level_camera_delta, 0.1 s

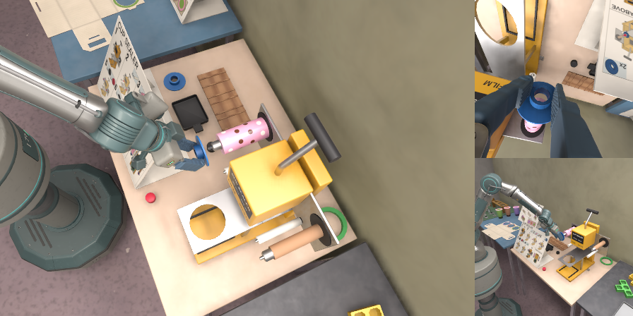R -65 733 314, 45 87 21, -42 0 91, 37. Base. Camera 1763, 6 93 37, 100 -7 0

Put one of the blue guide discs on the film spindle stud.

R505499502500500500492 B500500500
